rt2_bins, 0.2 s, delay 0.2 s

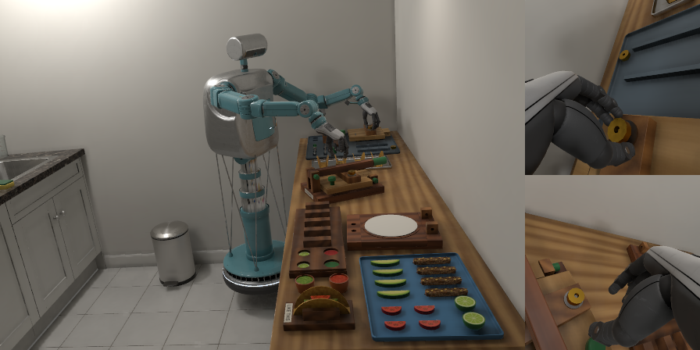R 703 -375 186, 4 16 -99, 97 -25 -1, 28, tips 14 17 124, 15 77 125, 6 43 74. L 546 475 88, 0 1 -100, -93 36 1, 35, tips 16 -22 124, 24 -71 126, 6 -72 126. Base. Camera 1432 -2074 734, -52 80 -31, 85 51 -11

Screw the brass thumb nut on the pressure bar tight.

0 128 128 128 128 128 128 180 128 128 128 128 128 128 128 128 128 128 128 127 128 128 219 164 128 128 128 128 128 128 128 128 128 128 128 128
